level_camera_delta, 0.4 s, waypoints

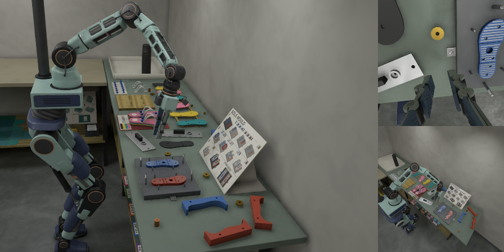R -85 702 1450, -22 97 -11, 43 0 -90, 27. Base. Camera 1559, 3 41 91, 100 -8 0

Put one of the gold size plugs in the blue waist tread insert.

R500500500 B505558502
